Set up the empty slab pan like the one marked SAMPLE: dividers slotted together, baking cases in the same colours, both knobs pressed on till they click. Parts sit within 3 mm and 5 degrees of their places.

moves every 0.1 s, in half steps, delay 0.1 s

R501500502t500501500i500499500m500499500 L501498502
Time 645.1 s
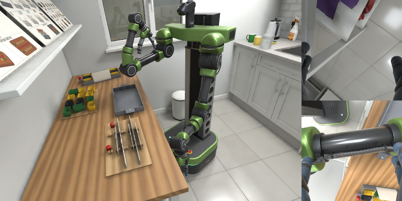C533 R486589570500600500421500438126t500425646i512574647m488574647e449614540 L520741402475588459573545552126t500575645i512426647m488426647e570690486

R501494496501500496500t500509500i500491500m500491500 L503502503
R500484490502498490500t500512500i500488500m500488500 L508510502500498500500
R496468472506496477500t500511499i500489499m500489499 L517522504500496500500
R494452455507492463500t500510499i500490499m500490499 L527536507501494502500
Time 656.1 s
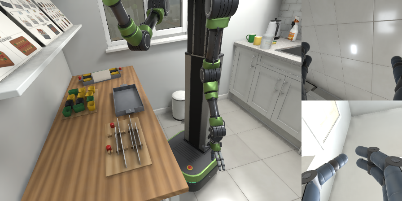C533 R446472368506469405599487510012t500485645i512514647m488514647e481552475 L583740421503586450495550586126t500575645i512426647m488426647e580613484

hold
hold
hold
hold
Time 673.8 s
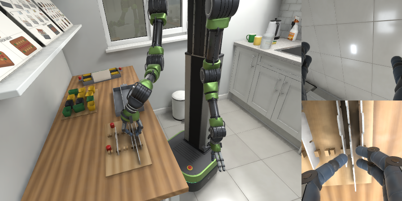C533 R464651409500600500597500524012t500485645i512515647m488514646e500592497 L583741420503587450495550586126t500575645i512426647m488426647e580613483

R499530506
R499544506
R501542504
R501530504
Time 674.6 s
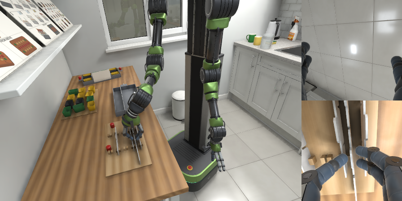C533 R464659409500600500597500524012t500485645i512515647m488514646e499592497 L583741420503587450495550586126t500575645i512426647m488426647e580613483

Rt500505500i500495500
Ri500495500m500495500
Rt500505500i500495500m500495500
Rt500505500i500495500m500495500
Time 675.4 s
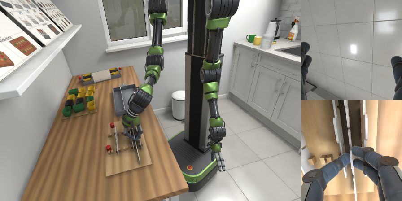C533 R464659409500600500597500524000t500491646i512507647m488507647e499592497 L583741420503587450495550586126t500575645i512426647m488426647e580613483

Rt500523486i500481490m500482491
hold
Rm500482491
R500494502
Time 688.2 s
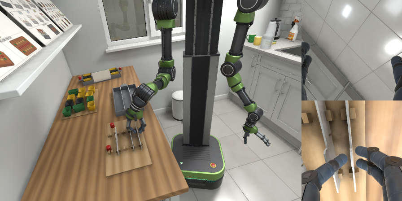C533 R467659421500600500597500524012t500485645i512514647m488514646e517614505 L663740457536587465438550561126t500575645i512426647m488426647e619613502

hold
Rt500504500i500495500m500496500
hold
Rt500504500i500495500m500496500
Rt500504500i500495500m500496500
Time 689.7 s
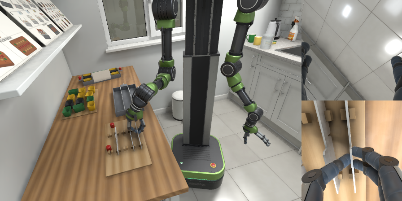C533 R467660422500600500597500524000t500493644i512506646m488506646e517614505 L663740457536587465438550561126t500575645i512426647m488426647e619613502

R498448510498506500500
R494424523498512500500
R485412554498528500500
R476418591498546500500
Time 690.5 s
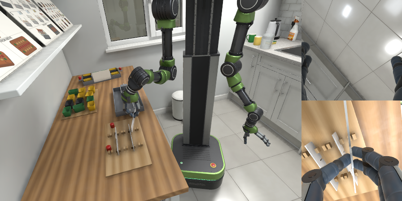C533 R461641439501600497600499491000t500493644i512506646m488507646e519614510 L663740457536587465438550561126t500575645i512426647m488426647e619613502

R458492655499582496500
R458496655499582496500
R458498655499582496500
R459500653499580496500
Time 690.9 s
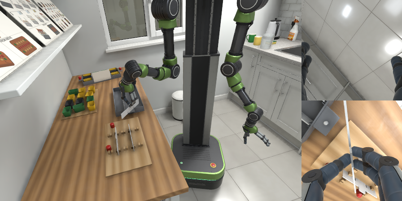C533 R455640464502600494585496448000t500493644i512506646m488507646e524614516 L663740457536587465438550561126t500575645i512426647m488426647e619613502

R459502651499578494500
R460508647499576494500
R461518635499572494500
R466532621501566494500
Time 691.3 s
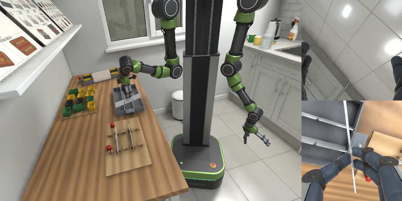C533 R448640489502600492554492417000t500493644i512506646m488507646e528614515 L663740457536587465438550561126t500575645i512426647m488426647e619613502

R475544595501550496500
R486550558503530497500
R493542527502514499500
R498526510
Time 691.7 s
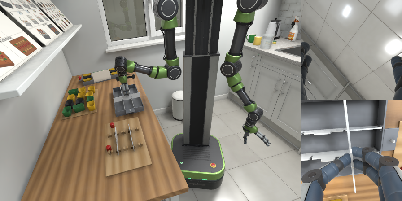C533 R443646505503599490526490404000t500493644i512506646m488507646e526614513 L663740457536586465438550561126t500575645i512426647m488426647e619613502

hold
hold
hold
hold
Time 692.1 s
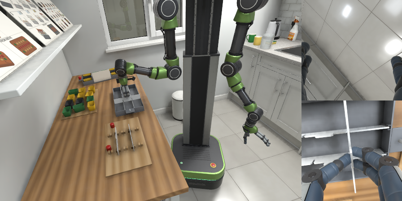C533 R443649506503600491524491403000t500493644i512506646m488507646e527614513 L663740457536587465439550561126t500575645i512426647m488426647e619613502

R500508500
R500520498500502500500
R500530498
R502534500
R502534500
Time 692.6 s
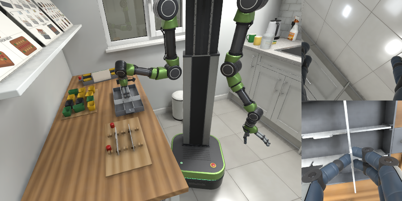C533 R442652506503600491523491403000t500493644i512506646m488507646e527614513 L663740457536587465438550561126t500575645i512426647m488426647e619613502

R502534500
R502534500
R502530500
R501522502
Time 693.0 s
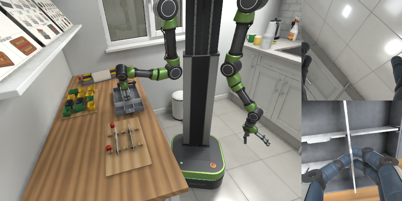C533 R443658506503600491523491403000t500493644i512506646m488507646e528614513 L663740457536587465438550561126t500575645i512426647m488426647e619613502

hold
hold
R500500500t500520489i500480489m500482491
hold
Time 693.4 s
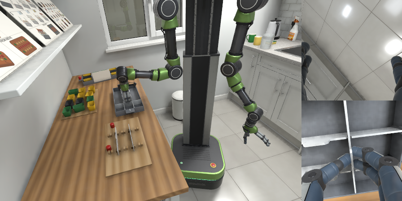C533 R443660506503600491523491403000t500492645i512507647m488507646e529614513 L663740457536587465438550561126t500575645i512426647m488426647e619613502

hold
Rt500511495i500489495m500491496
Rt500501500i500500501m500499500
Rt500499500i500502500m500501500
Rt500498500i500503500m500503500
Rt500497499i500503499m500503499
Rt500495500i500506500m500505500
Rt500495501i500505500
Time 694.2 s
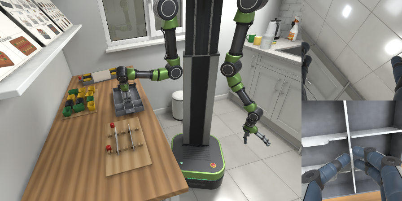C533 R443661506503600491523491403004t500489644i512510646m488510646e529614513 L663740457536586465439550561126t500575645i512426647m488426647e619613502

Rt500497501
hold
hold
R501482502t500499500m500501500
R501462496500496500500
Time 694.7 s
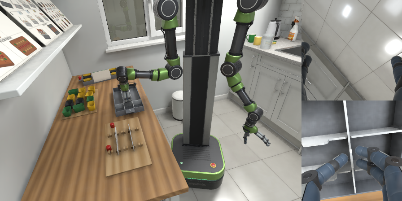C533 R443660506503600491523491403012t500485645i512514647m488514646e529614513 L663740457536587465438550561126t500575645i512426647m488426647e619613502

R505438472500484500500
R510428441500468502500
R518436399501448504500
R524454368502432507500
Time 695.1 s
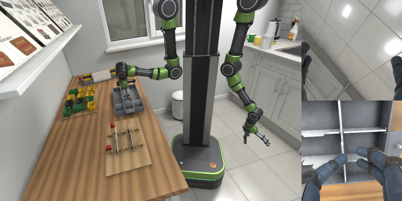C533 R444650498503600492537491407013t500484645i512514647m488514646e528614514 L663740457536586465439550561126t500575645i512426647m488426647e619613502

R527472348502420507500
R529482340501416506500
R529488336501414506500
R529492336501414504500
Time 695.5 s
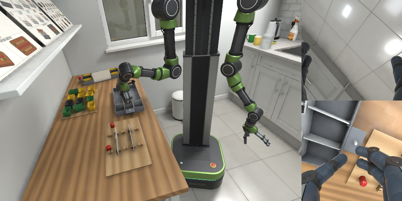C533 R448646473502600496575496434013t500484645i512514647m488514646e525614515 L663740457536587465438550561126t500575645i512426647m488426647e619613502

R528492336501414504500
R528494336501414504500
R529496338501416504500
R528502344501418502500
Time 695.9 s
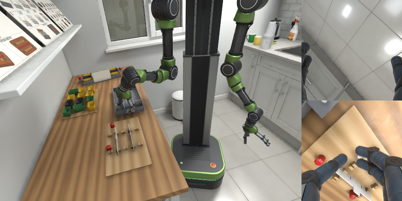C533 R452645449501600498596499470013t500484645i512514647m488514646e520614511 L663740457536587465439550561126t500575645i512426647m488426647e619613502

R527512354501424502500
R523520370500430500500
R518530401500448500500
R512534435498464500500
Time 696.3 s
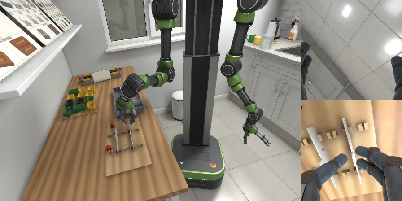C533 R456647425500600501599500513013t500484645i512514647m488514646e514614502 L663740457536587465438550561126t500575645i512426647m488426647e619613502

R506528468
hold
hold
hold
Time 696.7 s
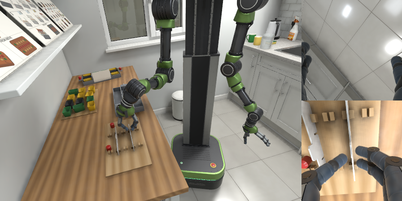C533 R457651419500600500597500524013t500484645i512514647m488514646e513613499 L663740457536587465438550561126t500575645i512426647m488426647e619613502

hold
R500516502
R500532502
R499544504
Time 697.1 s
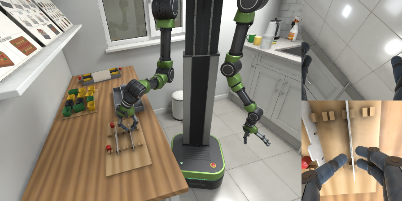C533 R457652419500600500597500524013t500484645i512514647m488514646e513613499 L663740457536587465438550561126t500575645i512426647m488426647e619613502

R500544502
R501532502
hold
R501504502
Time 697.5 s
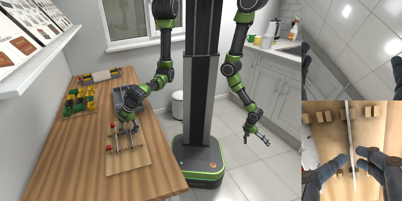C533 R457659419500600500597500524013t500484645i512514647m488514646e513613500 L663740457536587465438550561126t500575645i512426647m488426647e619613502

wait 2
Rt500504500i500495500m500496500
hold
Rt500504500i500495500m500496500
Rt500504500i500495500m500496500
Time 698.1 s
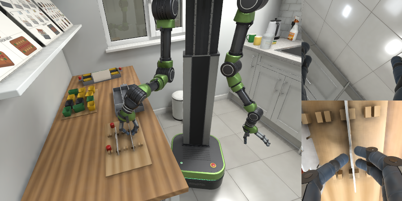C533 R457659419500600500597500524007t500487645i512511647m488512646e514613500 L663740457536587465438550561126t500575645i512426647m488426647e619613502

Rt500504500i500495500m500496500
Rt500504500i500495499m500496500
Rt500499500i500499499m500496500
Rt500505498i500495498m500497499
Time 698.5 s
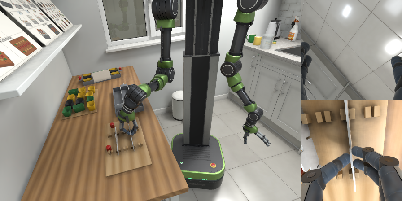C533 R457659419500600500597500524000t500490646i512507647m488508647e514613500 L663740457536587465438550561126t500575645i512426647m488426647e619613502

R500490502t500515492i500488494m500491495
R500472502t500523487i500482491m500485492
R498452518500506500500t500523486i500480490m500483491
R493434548500518500500t500522487
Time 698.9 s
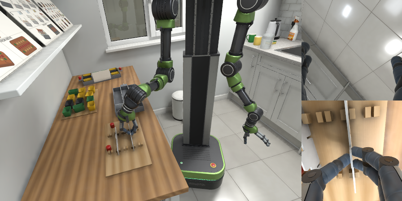C533 R457658419500600500597500524000t500492644i512506646m488507646e513613500 L663740457536587465439550561126t500575645i512426647m488426647e619613502

R486432585498534500500
R479442622498548500500t500521488m500483491
R475458646496560499500
R473474660497564497500
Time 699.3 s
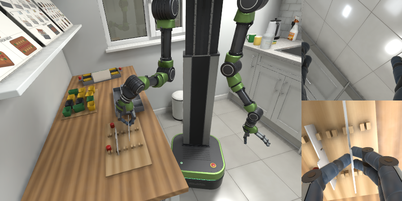C533 R454647433500600498600500505000t500493644i512506646m488507646e517614507 L663740457536587465439550561126t500575645i512426647m488426647e619613502

R471482664499566498500
R471486664499566496500
R471486664499568496500
R472488664499568496500
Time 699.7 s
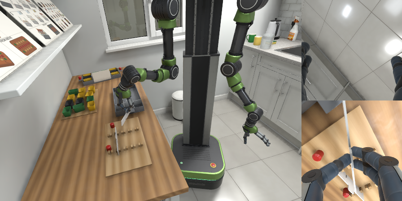C533 R450644456501600496596498473000t500493644i512506646m488507646e522614514 L663740457536587465438550561126t500575645i512426647m488426647e619613502

R472488664499568496500
R472488664501568496500
R471488664501568496500
R471490664501566496500
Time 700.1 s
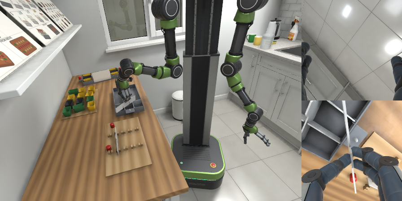C533 R445642483502600493579494439000t500493644i512506646m488507646e529614516 L663740457536587465438550561126t500575645i512426647m488426647e619613502

R471492662499566496500
R472498658499564494500
R474508648499560494500
R475522636501554494500
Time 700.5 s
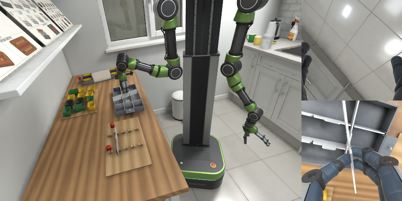C533 R440641512502600491547491412000t500493644i512506646m488507646e526614512 L663740457536587465438550561126t500575645i512426647m488426647e619613502

R480536606501542496500
R488546567502528499500
R494542532
R500528510
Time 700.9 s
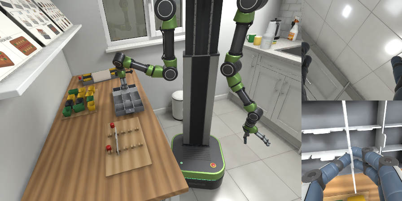C533 R437645528503599490526490404000t500493644i512506646m488507646e522614511 L663740457536586465439550561126t500575645i512426647m488426647e619613502

hold
hold
hold
R502510500497502497500
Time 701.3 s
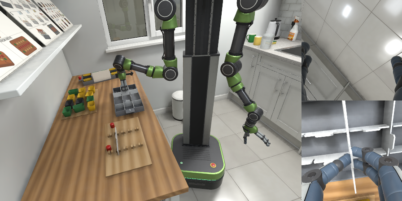C533 R437649529502600491524491403000t500493644i512506646m488507646e523614511 L663740457536587465438550561126t500575645i512426647m488426647e619613502

R502520500495502495500t500520489m500482490
R502530500
R502534500
R502536500
